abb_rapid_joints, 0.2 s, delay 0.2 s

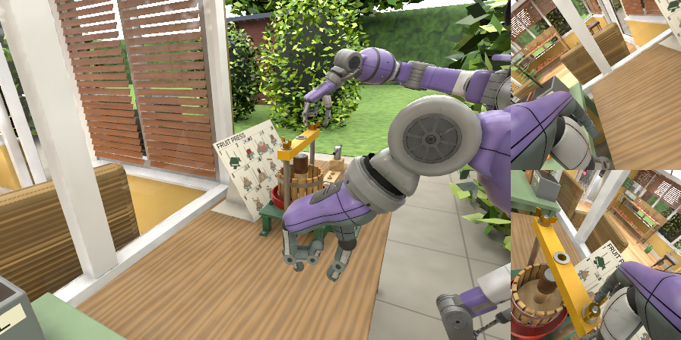R joints 128 66 -84 100 86 -66 15, 569 -281 309, 0 0 -100, 94 34 0, 33, tips 15 14 124, 15 81 125, 6 43 74, -10 40 66. L joints 119 80 -81 98 85 -61 10, 539 397 262, 0 0 -100, -98 18 0, 18, tips 15 -24 124, 15 -69 125, 7 -44 74, -10 -40 66. Torso joints 375. Base. Camera 533 717 529, 23 -90 -37, -97 -24 -4
T_ROB_R: MoveAbsJ [128.1,66.0,-84.1,99.5,86.0,-66.2,15.2], vmax, fine, tool0;
T_ROB_R: g_MoveTo 33.1;
T_ROB_R: Set_thumb [14.8,13.9,124.5];
T_ROB_R: Set_index [15.4,80.8,125.5];
T_ROB_R: Set_middle [6.1,43.3,74.2];
T_ROB_R: Set_ring [-10.0,40.2,66.1];
T_ROB_L: MoveAbsJ [118.7,79.8,-80.7,98.4,85.1,-61.0,9.6], vmax, fine, tool0;
T_ROB_L: g_MoveTo 17.6;
T_ROB_L: Set_thumb [15.3,-23.9,124.4];
T_ROB_L: Set_index [15.5,-69.2,125.3];
T_ROB_L: Set_middle [6.6,-43.8,74.2];
T_ROB_L: Set_ring [-10.0,-40.2,66.2];
Set_torso [374.8];
Set_base [0.0,0.0,0.0];

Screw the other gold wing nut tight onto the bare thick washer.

T_ROB_R: MoveAbsJ [127.9,64.0,-84.0,97.6,85.5,-66.2,15.3], vmax, fine, tool0;
T_ROB_R: g_MoveTo 3.7;
T_ROB_R: Set_thumb [16.8,39.7,119.6];
T_ROB_R: Set_index [17.1,55.1,120.7];
T_ROB_R: Set_middle [6.1,43.3,72.2];
T_ROB_R: Set_ring [-10.0,40.2,64.1];
T_ROB_L: g_MoveTo 17.7;
T_ROB_L: Set_thumb [15.4,-23.9,124.4];
T_ROB_L: Set_index [15.4,-68.9,125.2];
T_ROB_L: Set_middle [6.6,-43.9,73.8];
T_ROB_L: Set_ring [-9.9,-40.4,65.6];
Set_base [-0.1,0.0,0.0];
